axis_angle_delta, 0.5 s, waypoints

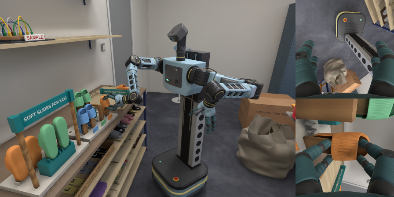R 574 -133 128, 62 -74 -25, 19 -17 97, 49, tips 18 -33 131, 19 33 131, -19 33 131, -19 -33 131. L 242 414 137, -13 -37 -92, 6 -93 36, 112, tips 19 66 131, 19 -66 131, -19 -66 131, -19 66 131. Base. Camera 895 975 594, -47 -80 -37, -86 51 -2

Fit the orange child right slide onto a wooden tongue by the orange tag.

right position: 0.0 0.2 -0.1; rotation: 0.12 -0.99 0.08 0.8; gripper: 4.6; thumb: 0.0 0.1 0.0; index: 0.0 -0.2 -0.1; middle: 0.0 -0.2 0.0; ring: 0.0 0.3 0.0
left position: 0.0 0.0 0.0; rotation: 1.00 -0.04 0.02 0.4
base: 0.0 0.0 0.0
